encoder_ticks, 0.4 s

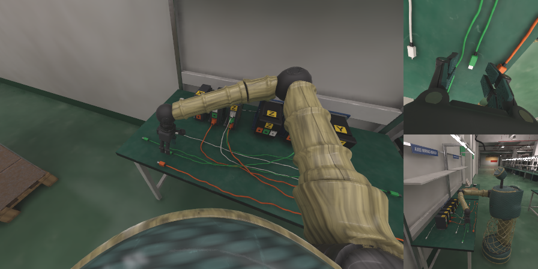R joints 96 23 73 110 -93 -66 22, 641 99 62, 7 14 -99, -91 41 -1, 60. Torso joints 630. Base. Head -8 47. Camera 129 -12 679, 68 -9 -73, -14 -99 0
3144,2307,2875,3303,985,1296,2298,60,630,0,0,2048,1958,2581

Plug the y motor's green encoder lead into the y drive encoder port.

3135,2326,2859,3326,963,1312,2321,29,628,0,0,2048,1958,2581
